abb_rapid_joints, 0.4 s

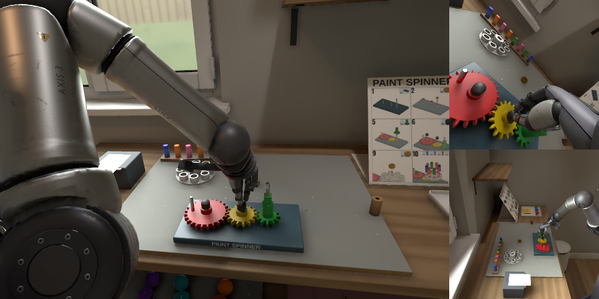R joints 143 -9 -62 139 113 -42 -108, 312 -406 87, 0 0 -100, 80 -60 0, 3, tips 13 32 104, 20 47 106, 5 48 105, -8 34 56. Torso joints 695. Base. Camera -146 -245 435, 87 -25 -43, -30 -95 -6
MoveAbsJ [142.5,-8.6,-61.6,139.3,113.4,-42.3,-107.9], vmax, fine, tool0;
g_MoveTo 3.0;
Set_thumb [12.8,31.9,104.3];
Set_index [19.6,47.2,105.7];
Set_middle [5.1,47.8,105.3];
Set_ring [-8.3,33.7,56.0];
Set_torso [694.6];
Set_base [0.0,0.0,0.0];

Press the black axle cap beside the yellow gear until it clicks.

MoveAbsJ [140.1,-7.1,-60.4,139.2,117.3,-43.3,-110.8], vmax, fine, tool0;
g_MoveTo 4.9;
Set_thumb [12.9,30.9,104.6];
Set_index [19.6,47.4,105.7];
Set_middle [5.0,47.9,105.4];
Set_ring [-8.3,33.7,55.5];
